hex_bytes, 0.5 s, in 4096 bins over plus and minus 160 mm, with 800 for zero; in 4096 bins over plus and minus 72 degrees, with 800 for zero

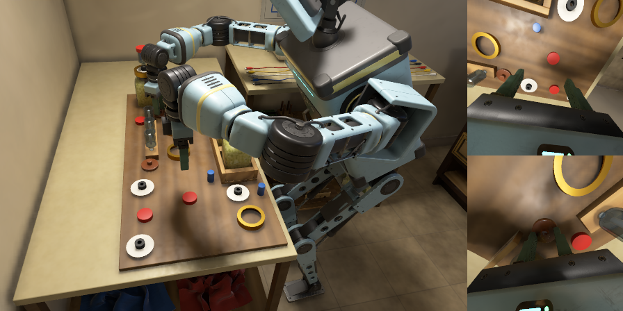R -241 695 1090, -1 100 -1, -31 -1 -95, 34. L -104 574 683, 0 100 -1, 23 -1 -97, 81. Base. Camera 735, 3 64 77, 100 -5 0

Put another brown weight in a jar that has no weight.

80980081480C7F8800EAA80080080080080080042A800800800
